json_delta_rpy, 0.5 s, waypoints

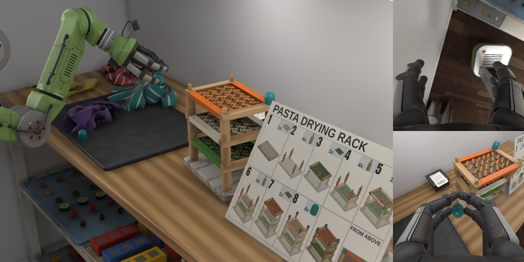R 491 -395 262, 44 -68 -58, -84 -55 1, 0, tips 18 -8 146, 18 5 146, -18 17 146, -18 -21 147. L 246 437 68, 0 0 -100, 0 -100 0, 126, tips 18 74 147, 18 -74 147, -18 -74 147, -18 74 147. Base. Camera -744 -1438 803, 73 55 -41, 58 -81 -5

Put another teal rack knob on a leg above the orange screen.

{"right": {"position": {"x": 81.7, "y": -115.7, "z": 33.6}, "rotation": {"roll": -0.2, "pitch": -0.6, "yaw": 0.3}, "thumb": {"thumb_x": 0.0, "thumb_y": 2.0, "thumb_z": -1.2}, "index": {"index_x": 0.0, "index_y": -3.7, "index_z": -1.9}, "middle": {"middle_x": 0.0, "middle_y": -5.1, "middle_z": -1.4}, "ring": {"ring_x": 0.0, "ring_y": 4.8, "ring_z": -1.8}}, "left": {"position": {"x": 0.2, "y": -0.2, "z": 0.0}}, "base": {"forward": -0.2, "left": -0.1, "turn_left": 0.0}}
